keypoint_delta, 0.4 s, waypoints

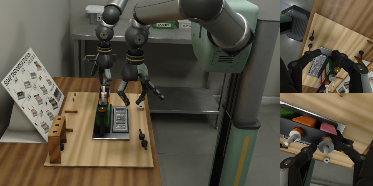R -126 593 1321, 0 100 0, -45 0 89, 40, tips 0 -30 145, 23 99 132, 0 28 147, -23 100 132. L 5 513 1007, 0 100 0, -93 0 -38, 21, tips 0 20 145, 23 -102 129, 0 -19 147, -23 -103 129. Base. Camera 764, 3 43 90, 100 -6 0

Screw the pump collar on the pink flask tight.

R501502500518499531479499471t500503500i500503497m500496500r500503498 L500500500496500499504500502t500500500i500500500m500500500r500500500 B500500500
